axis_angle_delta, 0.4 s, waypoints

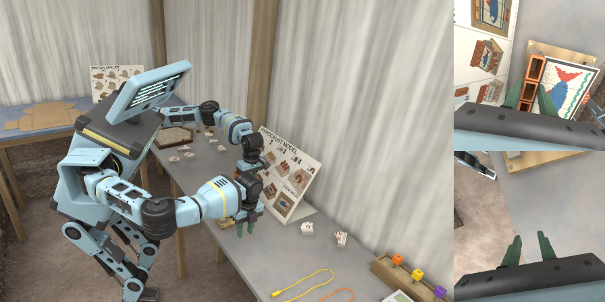R 589 -255 954, 0 0 -100, 82 57 0, 33. L 597 26 970, 1 -1 -100, -82 -57 0, 33. Base. Camera 568 -1082 1738, -6 87 -48, 100 9 4

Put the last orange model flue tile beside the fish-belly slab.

right position: 0.0 0.0 0.0; gripper: 7.5
left position: -0.2 0.3 2.5; rotation: 0.39 0.88 0.27 0.1; gripper: 7.3
base: 0.0 0.0 0.0
